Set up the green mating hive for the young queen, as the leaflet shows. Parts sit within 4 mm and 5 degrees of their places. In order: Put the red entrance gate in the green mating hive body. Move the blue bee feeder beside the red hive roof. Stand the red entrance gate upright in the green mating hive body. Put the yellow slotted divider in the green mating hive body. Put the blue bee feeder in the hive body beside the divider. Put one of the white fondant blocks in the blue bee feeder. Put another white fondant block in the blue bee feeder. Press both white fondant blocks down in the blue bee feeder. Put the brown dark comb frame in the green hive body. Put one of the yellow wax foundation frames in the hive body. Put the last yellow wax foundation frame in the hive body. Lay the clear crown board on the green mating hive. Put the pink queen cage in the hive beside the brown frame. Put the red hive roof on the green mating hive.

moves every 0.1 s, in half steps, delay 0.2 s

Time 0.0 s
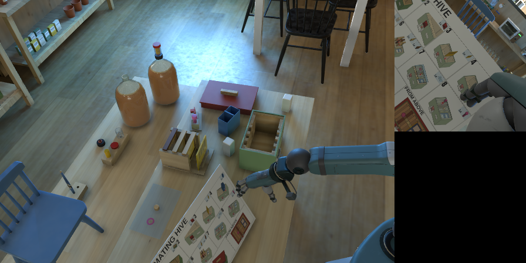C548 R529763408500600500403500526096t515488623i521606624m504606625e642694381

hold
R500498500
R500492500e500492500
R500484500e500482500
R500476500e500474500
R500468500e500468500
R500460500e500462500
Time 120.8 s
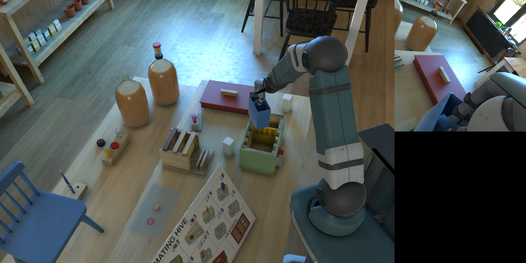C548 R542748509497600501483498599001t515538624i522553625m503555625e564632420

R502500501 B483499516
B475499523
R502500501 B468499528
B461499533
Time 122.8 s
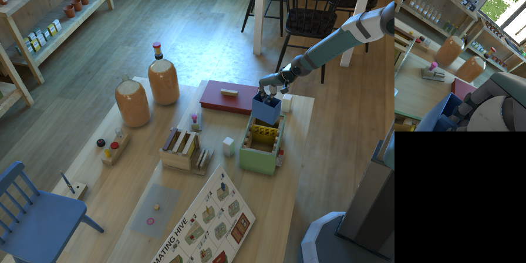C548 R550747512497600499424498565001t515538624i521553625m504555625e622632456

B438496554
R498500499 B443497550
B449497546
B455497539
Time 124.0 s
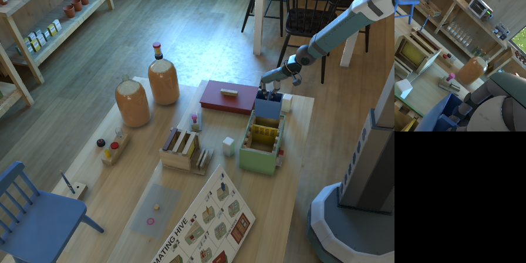C548 R553748517497600498407498537001t515538624i521553625m504555625e640632489

hold
hold
hold
hold
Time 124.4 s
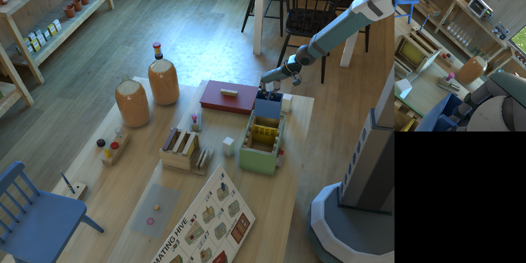C548 R553748517497600498407498537001t515538624i521553625m504555625e640632490

hold
hold
R500502500 B500500500
R500518500
R501534498
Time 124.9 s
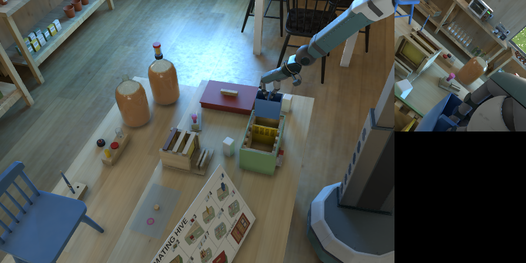C548 R553748517497600498407498537001t515538624i521553625m504555625e640632489

R500536500
R500528500
hold
hold
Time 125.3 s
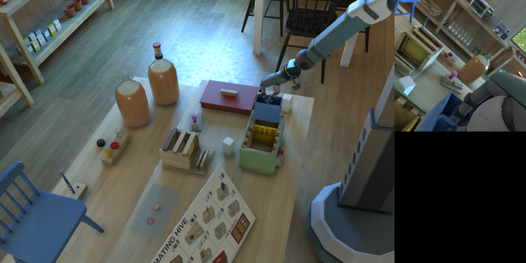C548 R553753516497600498407498537001t515538624i521553625m504555625e637635490

hold
R502506501499502502500
R502512501
R502516501
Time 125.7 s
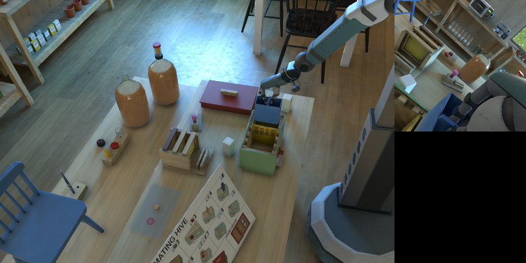C548 R553755517497600498407498537001t515538624i521553625m504555625e636636491

R501514498
R501514498m501495498
R500514500
R500516500
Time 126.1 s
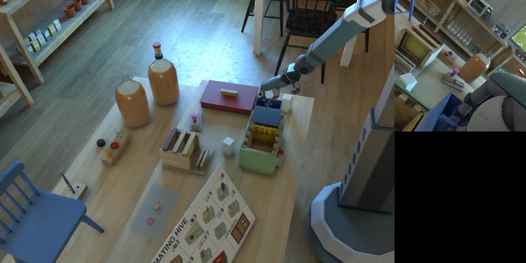C548 R553758517497600498407498538001t515538624i521553625m504555625e635637491

R500516500
R500516500
R500514500
R500510500
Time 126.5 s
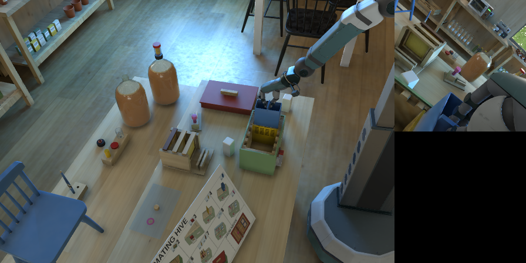C548 R553761517497600498407498538001t515538624i522553625m505555625e633639492

hold
hold
hold
R500514500
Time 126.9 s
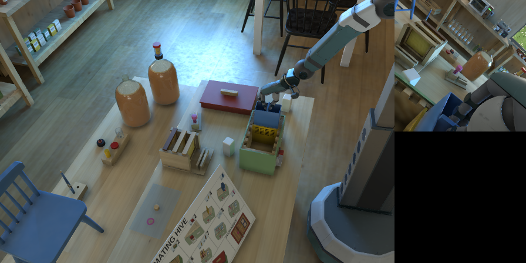C548 R553763517497600498407498538001t515538624i522553625m505555625e632640492

R500530500
R502546501
R500554500
R502560501
R500562500
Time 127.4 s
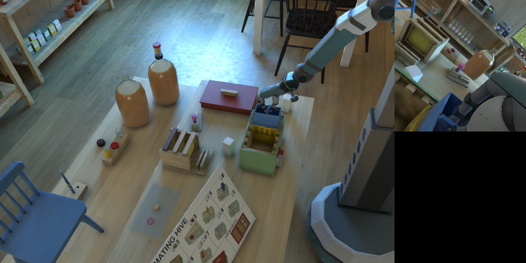C548 R553769517497600498407498538001t515538624i522553625m505555625e629643494

R502558501
R500552500
R502538501
R502526501
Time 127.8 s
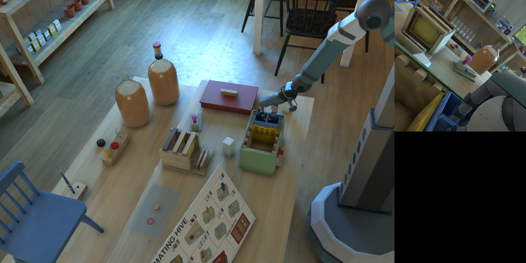C548 R553781517497600498407498538001t515538624i522553625m505555625e623652496

R500512500
hold
hold
hold
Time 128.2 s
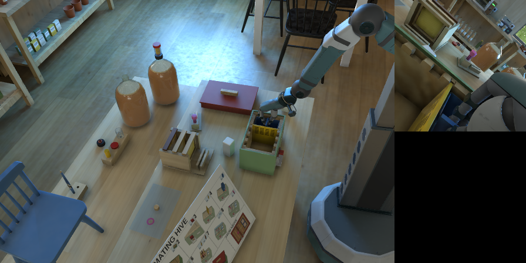C548 R553787517497600498408498538001t515538624i522553625m505555625e620657497

Rt502509497i499492497m500498499
R500500500t500501500i500499500m500499500
Rt500498500i500502500m500502500
Rt500496500i500504500m500504500
Rt500495500i500509500m500507500
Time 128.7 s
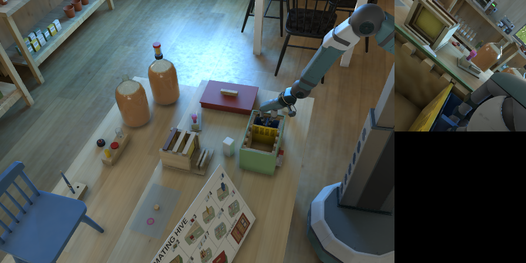C548 R553787517496600498407497538002t515537625i522554626m505555625e620657497

Rt500495500i500507500m500505500
Rt500498500i500504500m499502500
hold
R500496500
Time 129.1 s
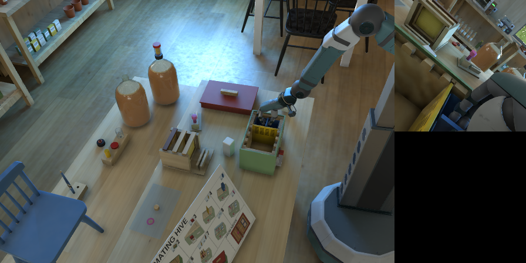C548 R553787517497600498407498538014t515532625i522561626m505561625e620657497

R500488500
R500478500
R500468500
R502456501
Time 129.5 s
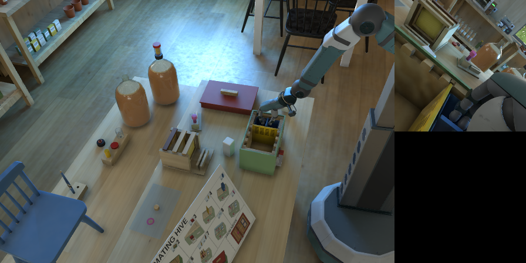C548 R553786517497600498407498538015t515532625i522562626m504561625e621656497

R502440501
R502444501
R501468498
hold
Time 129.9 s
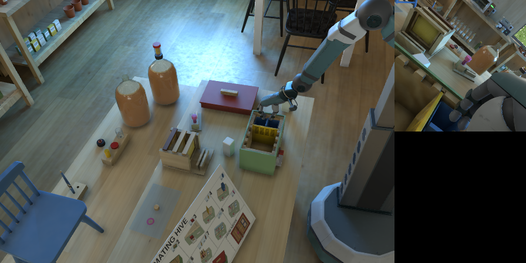C548 R553778517496600498408497538014t515532625i522562626m504561625e625649495

hold
hold
hold
hold
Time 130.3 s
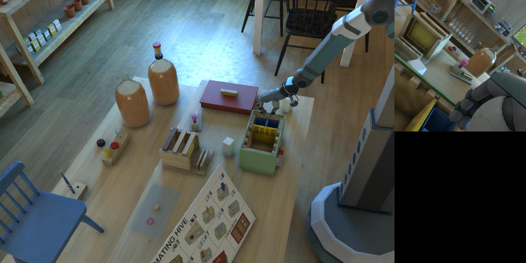C548 R553774517497600498407497538014t515532625i522562626m504561625e627647494

Rt500496501i499506502m500497497
Rt500482503i498521503m501486485
Rt500468501i496534500m502480466
Rt500464498i495536496m501487458
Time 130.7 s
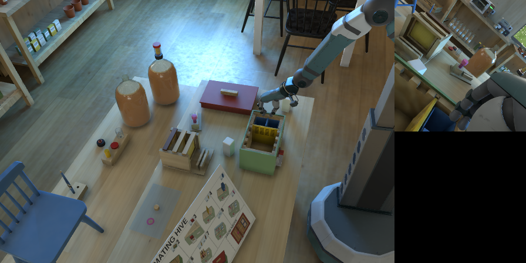C548 R554774517497600498407498538017t515530625i521565627m504559623e627647494

Rt501472496m501496469
Rm501500485
Rt500493498i499503499m500500495
Rm500501496
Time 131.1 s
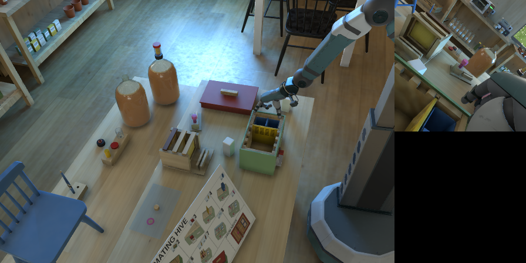C548 R554774517497600498407498538066t515492624i516604624m506543580e627647494

R494500499497502501500t499505501i499495501
R461500493491508505500t500511501i500489501m500501498
R426500484485514509500t500512501i500487501
R405500476482516511500t500512500i500487500
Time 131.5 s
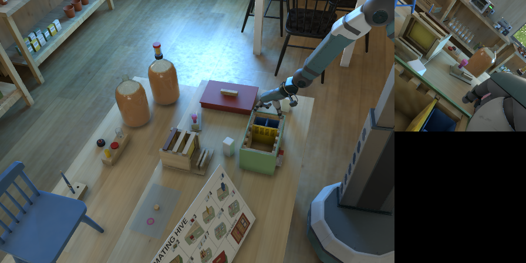C548 R552774516496600497408498539066t515491624i515602625m506543575e627647494

R402500473482516511500t500511500i500494500
R406500470482516511500t500504500i500494500
R408504466480516511500t500501500i500499500
R411518464480516511500t500504500i500494500m500500499
